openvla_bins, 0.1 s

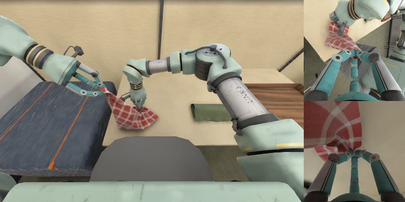R -74 25 605, 0 65 76, -17 -75 64, 3, tips 0 -9 147, 8 5 147, -9 6 147. L -184 -43 365, 70 46 55, 69 -64 -35, 0, tips 0 7 147, 4 -3 148, -10 -6 147. Base. Head 0 50. Camera 528, 0 -64 -77

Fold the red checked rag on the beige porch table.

128 128 128 128 128 128 0 128 128 128 128 128 128 128 128 128 128 128 128 128 128 128 5 128 128 128 128 128 128 128 128 128 128 128 128 128 128
